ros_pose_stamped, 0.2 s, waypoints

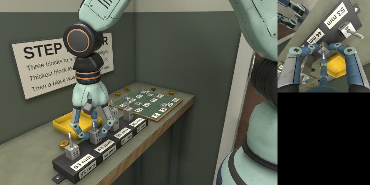R 378 184 50, 0 0 -100, 96 27 1, 34, tips 0 -26 146, 22 12 146, -22 13 146. Base. Camera 12 482 354, 54 -75 -38, -82 -58 -1
pose: {position: {x: 0.3785, y: 0.1839, z: 0.0503}, orientation: {x: 0.603, y: 0.798, z: 0.002, w: 0.001}}
gripper: {position: 0.0343}
thumb: {thumb_x: 0.0000, thumb_y: -0.0256, thumb_z: 0.1460}
index: {index_x: 0.0215, index_y: 0.0123, index_z: 0.1461}
middle: {middle_x: -0.0217, middle_y: 0.0126, middle_z: 0.1462}
base: {forward: 0.0000, left: 0.0000, turn_left: 0.000}

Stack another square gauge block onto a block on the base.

pose: {position: {x: 0.3783, y: 0.1839, z: 0.0668}, orientation: {x: 0.606, y: 0.795, z: 0.001, w: -0.002}}
gripper: {position: 0.0397}
thumb: {thumb_x: 0.0000, thumb_y: -0.0280, thumb_z: 0.1460}
index: {index_x: 0.0240, index_y: 0.0138, index_z: 0.1461}
middle: {middle_x: -0.0242, middle_y: 0.0142, middle_z: 0.1463}
base: {forward: 0.0003, left: -0.0003, turn_left: 0.001}
